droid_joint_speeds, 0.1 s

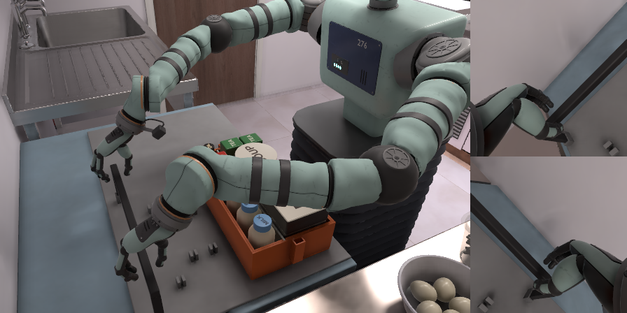R joints 91 20 -82 45 81 -64 71, 697 -35 130, 1 0 -100, 100 1 1, 32, tips 13 17 105, 17 61 105, 4 62 105. L joints 70 44 -51 62 72 -71 53, 695 245 131, 0 0 -100, -100 -1 0, 31, tips 13 -18 104, 18 -61 105, 3 -62 105. Torso joints 251. Base. Camera 723 665 649, -34 -73 -59, -91 42 0

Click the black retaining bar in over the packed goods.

[0.03, -0.04, -0.17, -0.09, 0.09, 0.14, -0.04, 0.59, 0.000, 0.000, 0.000, 0.000, 0.000, 0.000, 0.000, 0.000, 0.000, -0.03, -0.03, -0.01, -0.04, -0.05, 0.07, -0.02, 0.61, 0.000, 0.000, 0.000, 0.000, 0.000, 0.000, 0.000, 0.000, 0.000, 0.002, 0.000, 0.000, 0.00]
